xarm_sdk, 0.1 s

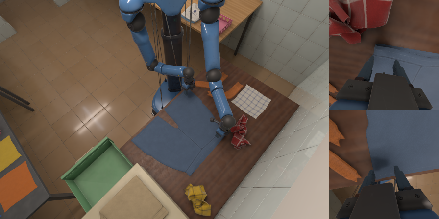R 291 97 68, 5 4 -100, 67 -75 0, 56. L 651 279 68, 0 0 -100, 67 -75 -1, 56. Base. Camera 986 -28 1232, -43 -6 -90, 4 100 -8
right.set_servo_cartesian([291.3, 96.7, 67.8, 179.8, -3.5, 41.8])
right.set_gripper_position(506)
left.set_servo_cartesian([650.6, 279.0, 67.8, -179.6, 0.0, 41.7])
left.set_gripper_position(506)
base.move(0.0, 0.0, 0.0)

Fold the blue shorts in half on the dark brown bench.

right.set_servo_cartesian([288.1, 96.7, 67.0, 180.0, -3.3, 42.0])
left.set_servo_cartesian([650.6, 278.1, 66.5, -179.8, -0.1, 41.7])
base.move(0.0, 0.1, 0.0)
